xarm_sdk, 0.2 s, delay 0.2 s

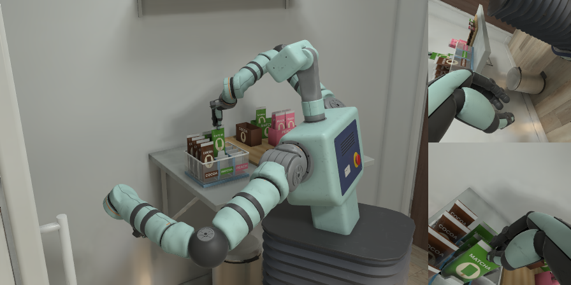R 479 -112 207, 8 -3 -100, 80 -59 9, 0, tips 13 33 104, 20 43 106, 5 45 105. L 433 376 20, 32 -16 -93, 23 97 -8, 13, tips 12 -27 104, 21 -53 105, 5 -52 105. Base. Camera -340 1252 701, 49 -80 -33, -86 -51 -2
right.set_servo_cartesian([479.2, -111.9, 206.8, 175.0, -1.3, 53.5])
right.set_gripper_position(0)
right.move_thumb(12.7, 32.7, 104.2)
right.move_index(20.0, 43.3, 105.7)
right.move_middle(5.3, 45.0, 104.9)
left.set_servo_cartesian([433.3, 375.7, 20.5, -175.0, 20.6, 168.2])
left.set_gripper_position(141)
left.move_thumb(12.2, -26.6, 104.0)
left.move_index(20.5, -52.5, 104.9)
left.move_middle(5.3, -52.5, 104.8)
base.move(0.0, 0.0, 0.0)

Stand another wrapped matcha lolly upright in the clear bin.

right.set_servo_cartesian([478.7, -112.2, 171.8, 175.1, -1.3, 53.3])
right.move_thumb(15.4, 47.3, 98.4)
right.move_index(18.2, 34.9, 102.5)
right.move_middle(4.7, 38.5, 101.7)
left.set_servo_cartesian([433.2, 375.9, 20.6, -175.0, 20.6, 168.2])
left.set_gripper_position(147)
left.move_thumb(12.2, -26.5, 104.0)
left.move_index(20.5, -52.6, 104.9)
left.move_middle(5.3, -52.7, 104.9)
base.move(0.0, 0.2, 0.0)
